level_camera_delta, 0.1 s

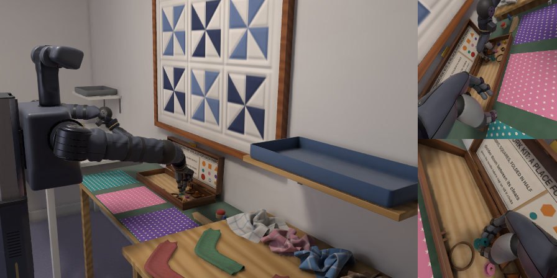R -122 666 1800, 0 100 0, 30 0 95, 13, tips 16 33 124, 23 61 125, 7 61 125, -10 43 56, -22 42 51. L -408 527 1900, 0 100 0, -98 0 21, 29, tips 14 -25 125, 24 -69 125, 7 -69 125, -10 -40 66, -21 -39 60. Base. Camera 705, 0 23 97, 100 -1 0

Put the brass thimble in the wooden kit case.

R500504500500500500487t500510497i500494498m500496498r500500500l501500500 L500500500500500500501t500500500i500500500m500500500r500500500l500500500 B500500500
